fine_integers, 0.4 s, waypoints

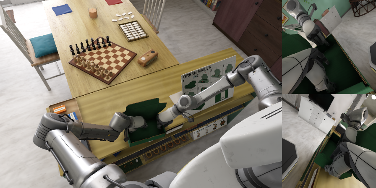R 430 -127 785, 0 4 -100, 14 99 4, 0, tips 18 43 132, 17 64 134, 7 49 68, -11 46 61. L 481 10 769, 11 -2 -99, 2 100 -1, 43, tips 12 -10 134, 17 -92 136, 7 -47 80, -11 -43 72. Base. Camera 90 241 1779, 50 -29 -82, -43 -90 6
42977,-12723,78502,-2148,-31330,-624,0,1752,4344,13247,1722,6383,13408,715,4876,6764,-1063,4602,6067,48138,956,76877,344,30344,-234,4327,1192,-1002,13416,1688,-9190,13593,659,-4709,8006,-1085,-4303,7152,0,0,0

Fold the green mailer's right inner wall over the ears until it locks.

43153,-12599,76971,-2148,-31364,-114,0,1747,5275,12921,1966,5232,13011,705,4859,6831,-1060,4566,6094,47695,1257,75582,332,30403,-572,4706,1197,-880,13411,1633,-9669,13504,662,-4711,7927,-1087,-4296,7153,-9,7,-2
